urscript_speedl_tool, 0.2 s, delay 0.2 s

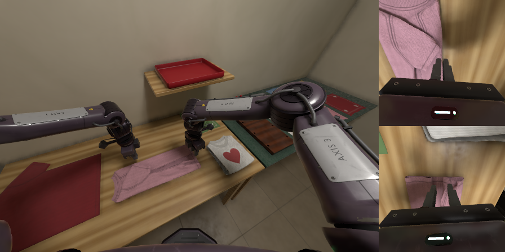R 28 574 376, 2 100 -3, 53 -4 -84, 24. L -277 569 344, 0 100 0, -30 0 95, 5. Base. Head 0 45. Camera 643, 0 71 70, 100 0 0

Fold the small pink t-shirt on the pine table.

speedl(in_tool([-0.017, 0.044, -0.003, 0.15, 0.07, -0.57]), a=5) # right
rq_move(184) # right
speedl(in_tool([-0.084, 0.007, -0.003, -0.01, 0.00, 0.54]), a=5) # left
rq_move(222) # left
set_base([0.000, 0.000, 0.00])
set_head([0.00, 0.00])
